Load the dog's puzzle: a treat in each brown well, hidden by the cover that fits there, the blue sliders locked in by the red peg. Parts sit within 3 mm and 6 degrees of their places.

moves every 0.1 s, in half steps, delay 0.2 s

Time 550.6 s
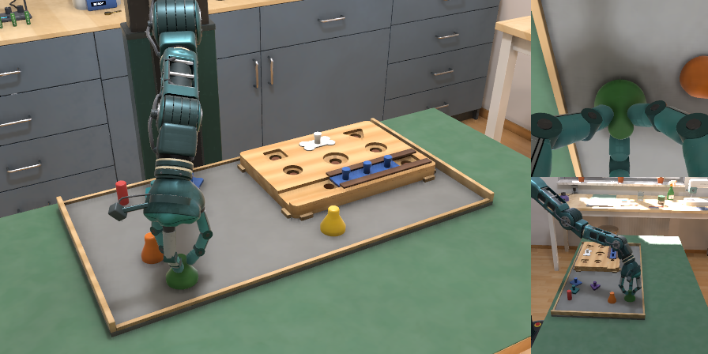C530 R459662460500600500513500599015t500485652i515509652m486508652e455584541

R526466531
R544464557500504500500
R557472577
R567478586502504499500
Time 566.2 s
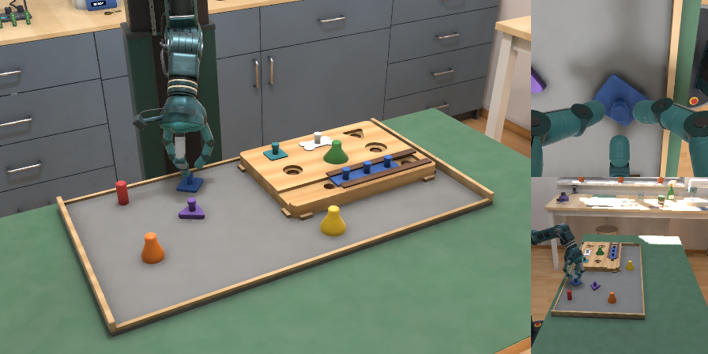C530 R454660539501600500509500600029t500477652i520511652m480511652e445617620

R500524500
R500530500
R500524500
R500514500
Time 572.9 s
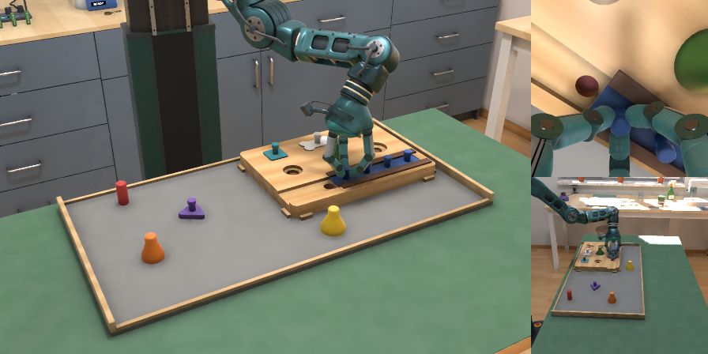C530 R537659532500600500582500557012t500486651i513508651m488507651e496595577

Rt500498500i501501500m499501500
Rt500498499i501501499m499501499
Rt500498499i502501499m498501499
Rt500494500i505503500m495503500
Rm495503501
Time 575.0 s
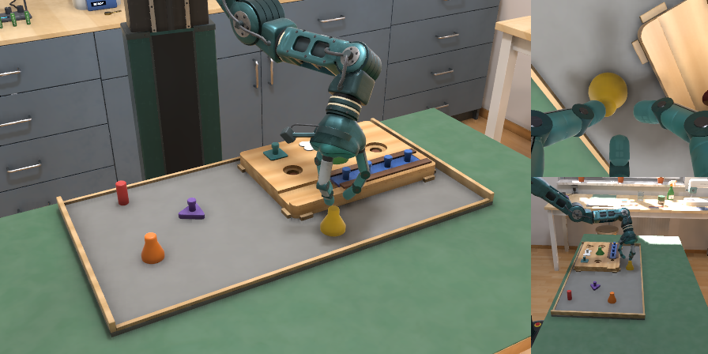C530 R528655498500600501548499588029t500477653i520512652m481511652e492588561

hold
R501500502500500500500
hold
hold
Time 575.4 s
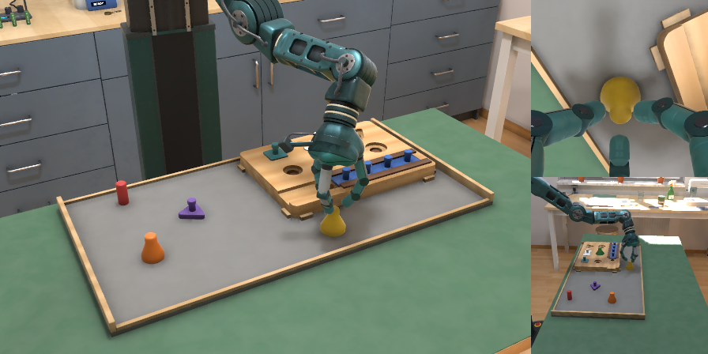C530 R527656497500600500546500589029t500477653i520512652m481511652e491588561

R500512500
R500524500
R500528500
R500522500
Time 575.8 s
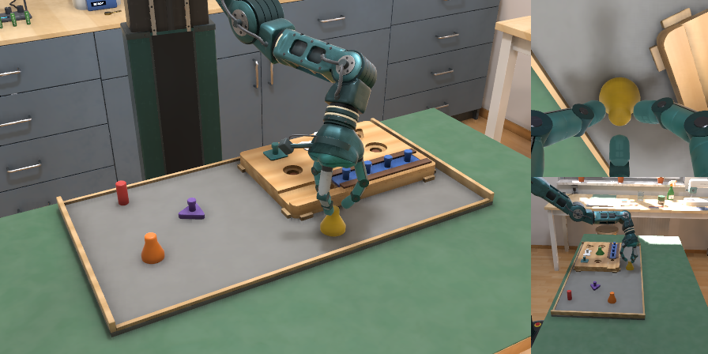C530 R527659497500600500546500589029t500477653i520512652m481511652e492587560

R500514500
hold
R500500500
hold
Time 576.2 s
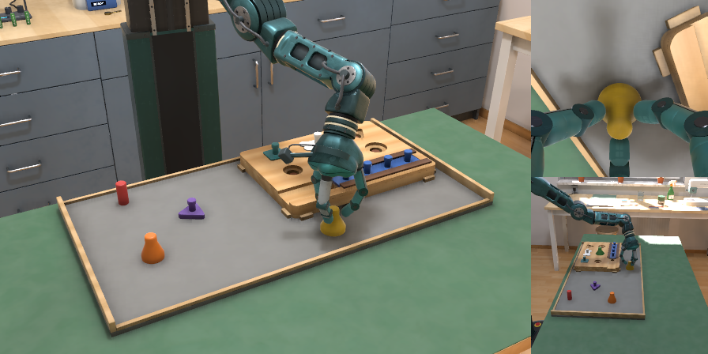C530 R527662497500600500546500589029t500477653i520512652m481511652e493585559

Rt500503500i498499500m502499500
Rt500506500i496498500m504498500
hold
Rt500506500i496498500m504498500
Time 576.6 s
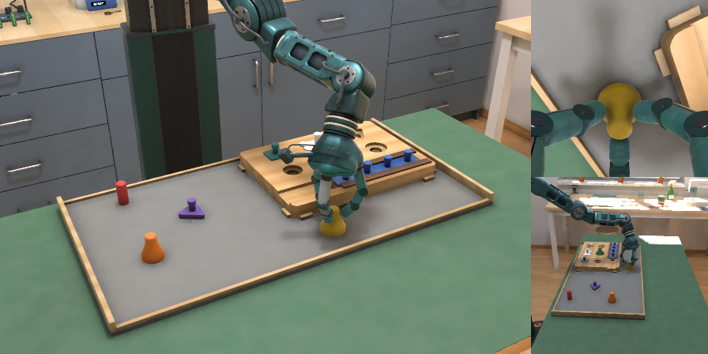C530 R527662497500600500546500589025t500480653i519511652m482510652e493586559

Rt500506500i496498500m504498500
Rt500500499i496498500m500500501
Rt500504498i496497498m505497498
Rt500511494i488493493m513492492
Rt500517492i482490489m520489488
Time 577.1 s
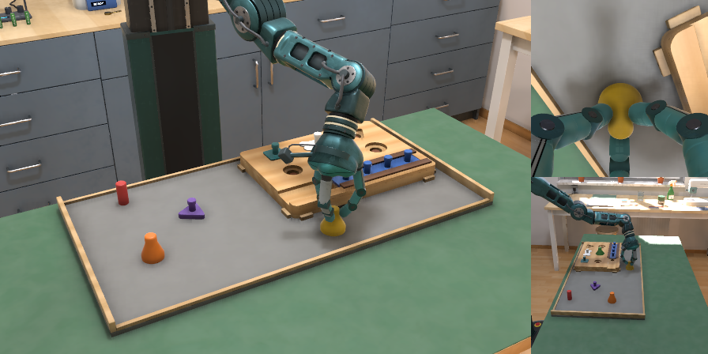C530 R527662497500600500546500589019t500483653i515509653m484509653e493586559

Rt500513494i486492492m515491491
R500496500i486492492m515491491
R501480504m516491491
R504462511500498500500i485492491m516490490
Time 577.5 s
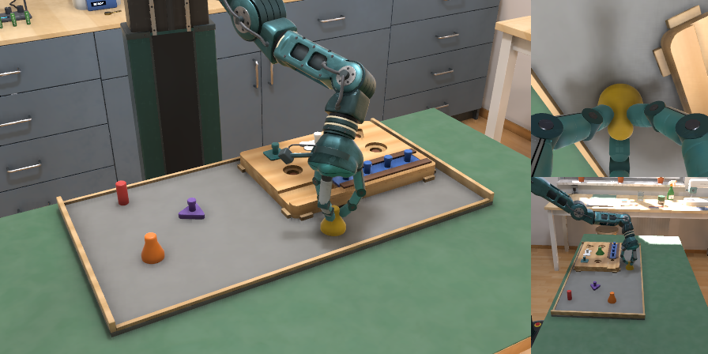C530 R527662497500600500546500589016t500485652i514508652m485509652e493586559

R513446531t500513493
R524440555500496500500t500514493i484491490m518489489
R534446577t500516492i482490489m520488488
R539460592i481489488m521488487
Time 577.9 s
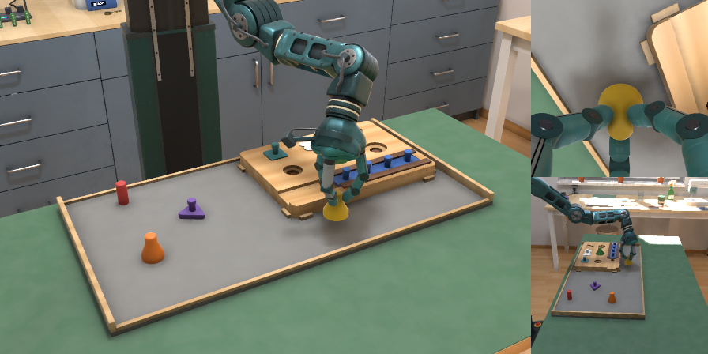C530 R530652503500600500545500589016t500485652i514508652m485508652e491592565

R542474600501496502500
R543484601
R545492601503496501500
R545496601
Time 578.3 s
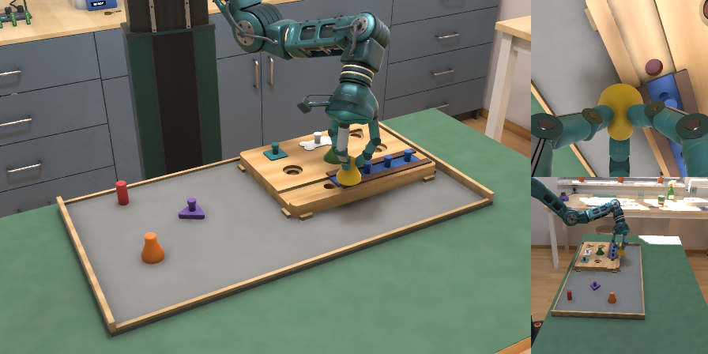C530 R539645523500600499543501590015t500485652i514508652m485508652e493597577

R545498601502498499500
R544502603500496500500
R545506603
R543510601502496499500
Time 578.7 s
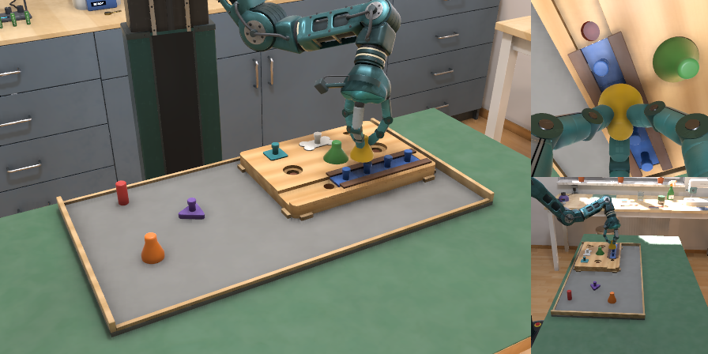C530 R548645544500600499541501591015t500485652i514508652m485508652e496599587

R541516591
R535524581502498499500
R525528557
R514526533500498500500
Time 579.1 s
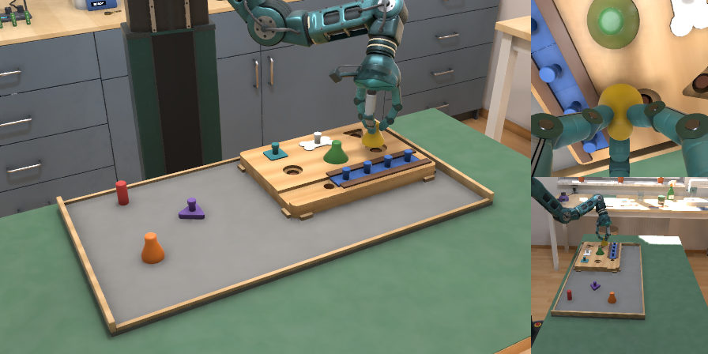C530 R557648563500600500539500592015t500485652i514508652m485508652e500599596

R507516512
R501506504
R500500500502500499500
hold
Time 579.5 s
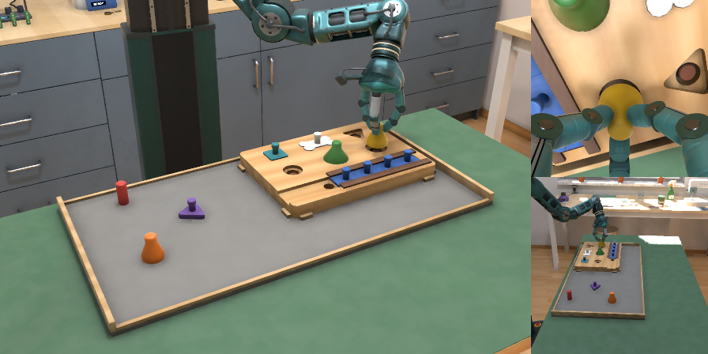C530 R559652567500600499538501592015t500485652i514508652m485508652e501598598

R499500498
R497502499
R497506499
R497508499
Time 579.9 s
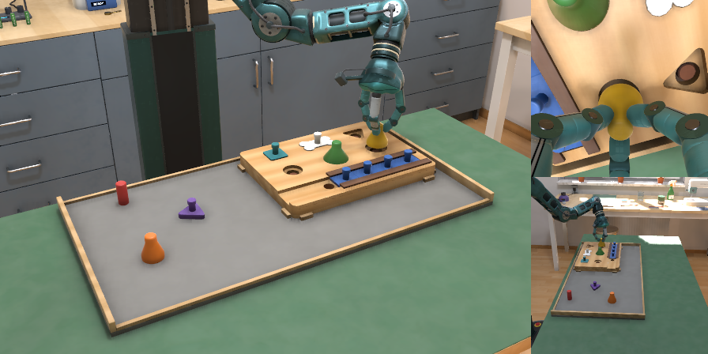C530 R558652567500600500538500592015t500485652i514508652m485508652e501598597

R497510499
R500510500
R500512500m521487486
R500512500
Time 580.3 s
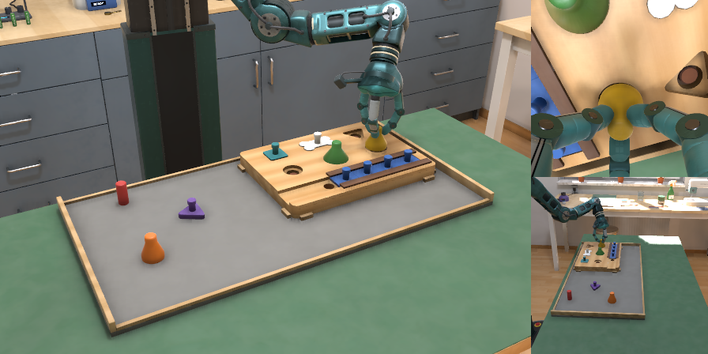C530 R558654567500600500538500592015t500485652i514508652m485508652e500599597

R498512501
R500508500
hold
R500502500
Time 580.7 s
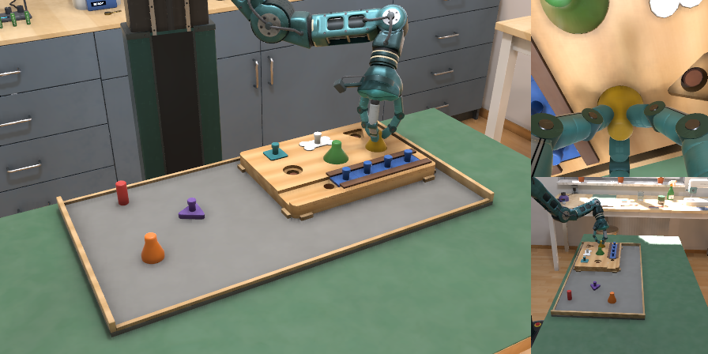C530 R558656567500600500538500592015t500485652i514508651m485508652e500599597

hold
Rt500512494i485492492m516490490
Rt500504498i495497497m506496497
Rt500499500i501500500m499500500
Rt500499500
Rt500498500i501501500m499501500
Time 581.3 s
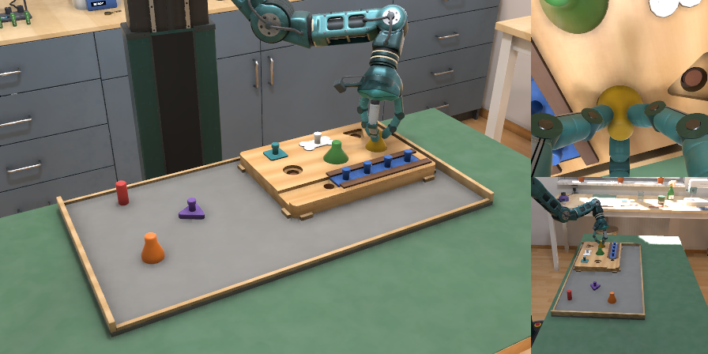C530 R558656567500600500538500592018t500484652i515509652m484509652e500599597

Rt500498500i502501500m498501500
Rt500494500i504502500m496502500
Ri505503500m496502500
Ri503502500m498501500
hold
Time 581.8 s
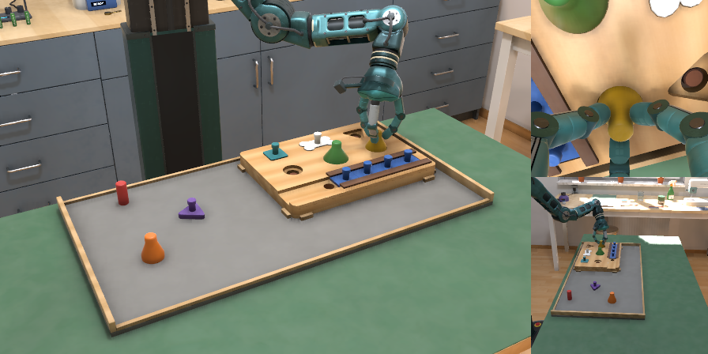C530 R558656567500600500538500592026t500479652i518510652m481511652e500599597

R500496500
R500478500i500500501
R494460496
R470454477
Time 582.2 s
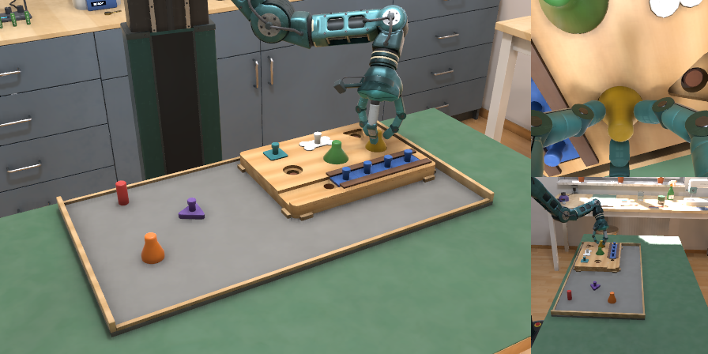C530 R558656567500600500538500592030t500477652i520512652m480512652e500599597

R443464455
R420480437
R410494428
R407504425501502502500
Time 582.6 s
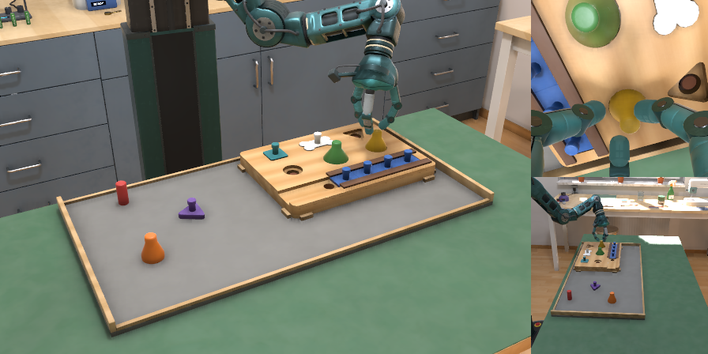C530 R551647561501600500538500592030t500477652i520512653m480512652e493603595

R408506427
R408506427
R408506427
R408506427498502501500
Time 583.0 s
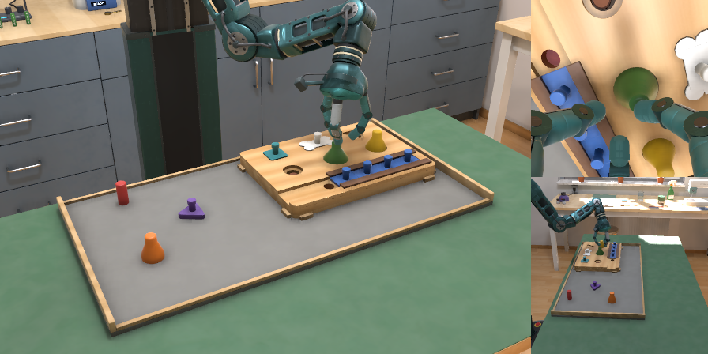C530 R531648546500600501539499592030t500477652i520512653m480512652e481609590

R408506427
R408506427
R408506427
R408506427
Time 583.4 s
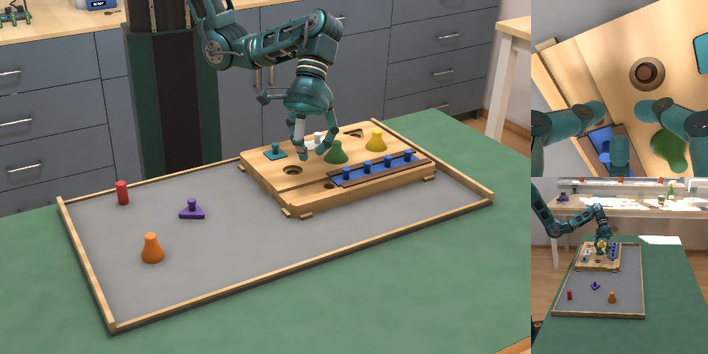C530 R512649531500600500540499592030t500477652i520512653m480512652e471612587

R407506425498502501500
R408506427
R408506427
R410504426
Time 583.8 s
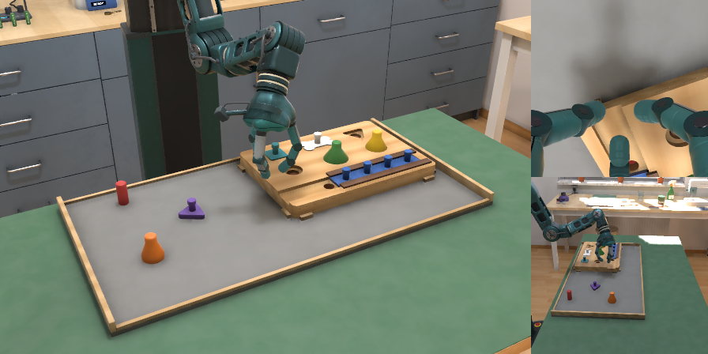C530 R493650516500600500541500591030t500477652i520512653m480512652e464612583

R409504424
R408504427498502501500
R408504427
R408506427
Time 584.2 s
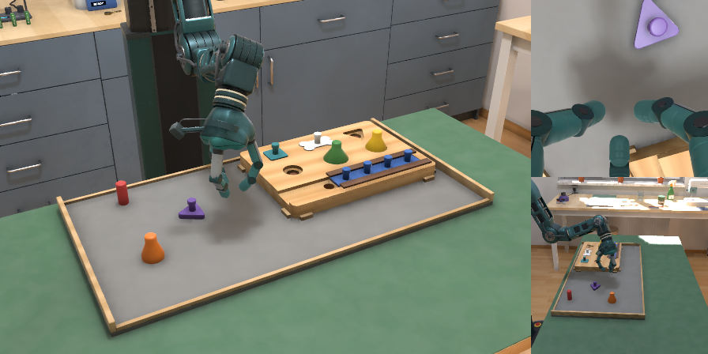C530 R472652498500600500541500591030t500477652i520512653m480512652e458610575

R408506427
R413506429500502500500
R422508437
R441514453
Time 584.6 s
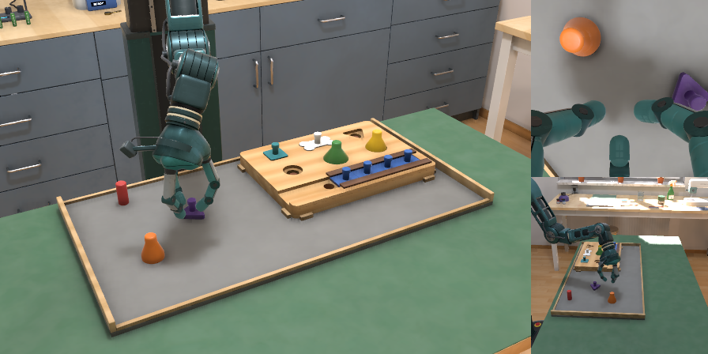C530 R455653485500600500542499591030t500477652i520512653m480512652e452605564

R463518473
R485512488
R497504497
hold
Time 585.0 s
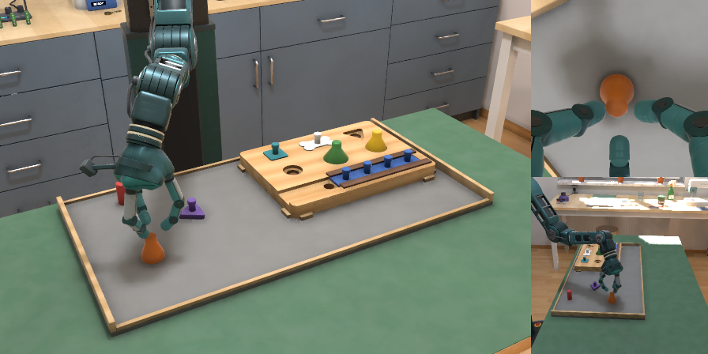C530 R444656477501600501542499591030t500477652i520512653m480512652e449602558

hold
hold
R500512500
R500524500
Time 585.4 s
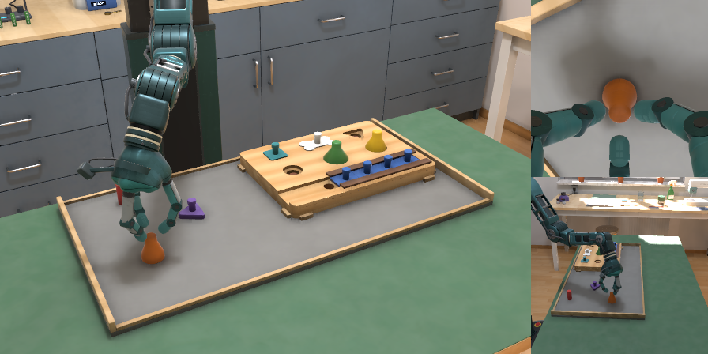C530 R444656477500600500542500591030t500477652i520512653m480512652e449602558

R500528500
R500524500
R500514500
hold
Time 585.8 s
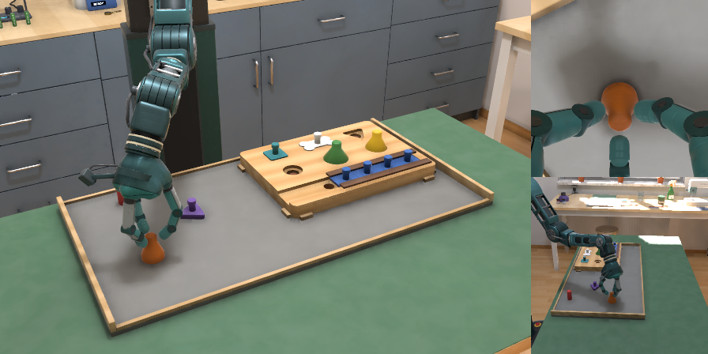C530 R444660476500600500542499591030t500477652i520512653m480512652e449602558

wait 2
Rt500505500i495497500m504498500
hold
Rt500505500i495497500m504498500
Rt500505500i495497499m504498500
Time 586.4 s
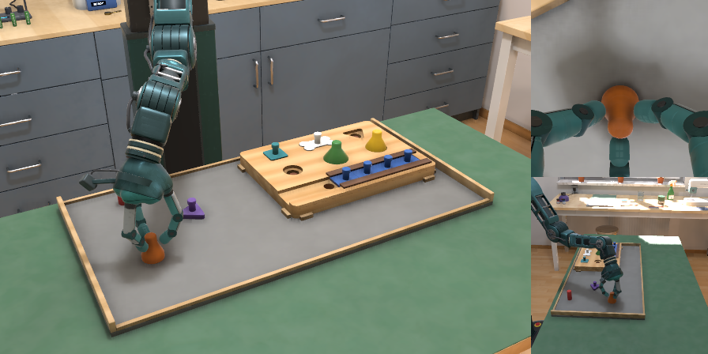C530 R444662476500600500542500591026t500479653i518511653m482511652e449602558

Rt500505500i495497499m504498500
Rt500503498i495497497m504498498
Rt500509495i487493493m512493493
Rt500515491i480488487m519489487
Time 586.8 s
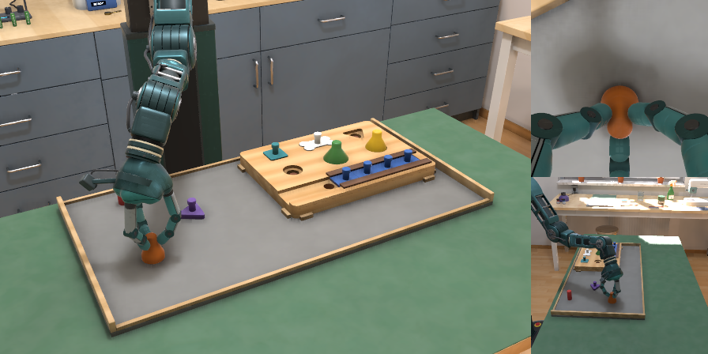C530 R444661476500600500542500591019t500483653i515509653m484509653e449602558

R504494505t500517491i478488486m521488487
R513482512
R530474530
R549474548
